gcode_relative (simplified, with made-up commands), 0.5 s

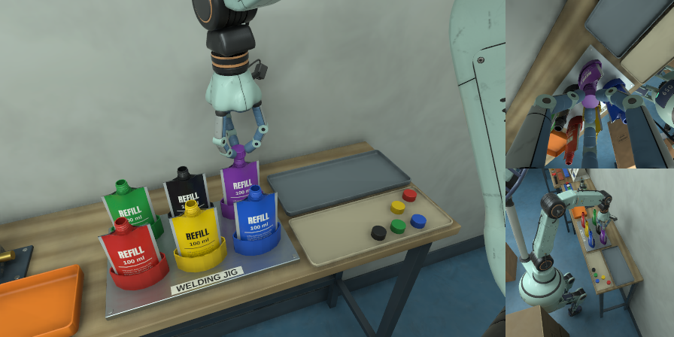R 464 -18 180, -1 0 -100, -98 20 1, 21, tips 0 -17 146, 16 9 146, -18 10 145. Camera 33 278 523, 63 -48 -61, -63 -77 -4

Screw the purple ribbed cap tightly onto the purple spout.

G91 G1 X0.4 Y0.2 Z-13.3 A0.0 B0.0 C-5.0 S6.1
